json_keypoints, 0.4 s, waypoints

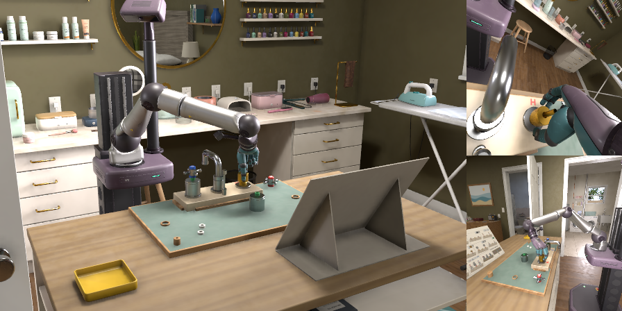R 486 308 92, 1 0 -100, -88 47 -1, 48, tips 15 15 124, 24 78 125, 6 78 126, -10 40 63, -22 39 57. Base. Camera 2002 -533 674, -85 45 -28, 47 89 1
{"arm": {"points": [484.3, 308.2, 211.9, 515.9, 292.4, 92.3, 455.6, 324.4, 91.6], "thumb": [14.6, 14.7, 124.1], "index": [24.0, 77.7, 125.1], "middle": [6.2, 78.2, 125.7], "ring": [-9.7, 40.4, 63.0], "little": [-21.6, 39.4, 57.0]}, "base": [0.0, 0.0, 0.000]}

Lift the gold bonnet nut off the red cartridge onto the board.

{"arm": {"points": [485.6, 306.9, 212.5, 484.6, 273.6, 92.4, 485.8, 341.0, 92.6], "thumb": [14.0, 15.2, 123.7], "index": [24.2, 77.9, 125.1], "middle": [6.2, 77.2, 124.7], "ring": [-9.8, 40.3, 64.1], "little": [-21.4, 39.6, 58.1]}, "base": [0.0, 0.4, 0.000]}
